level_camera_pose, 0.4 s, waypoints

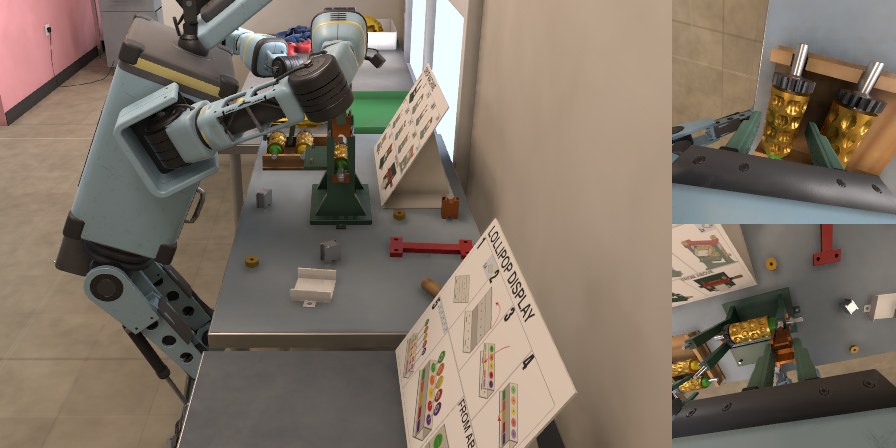R 12 503 1542, 2 100 0, 0 0 -100, 25. L -170 699 1950, -17 99 0, 99 17 0, 62. Base. Camera 762, 0 45 89, 100 0 0
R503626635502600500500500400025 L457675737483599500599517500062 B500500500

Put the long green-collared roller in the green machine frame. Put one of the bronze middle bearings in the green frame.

R503640635502600499500499400016 L456680737483599500599517500041
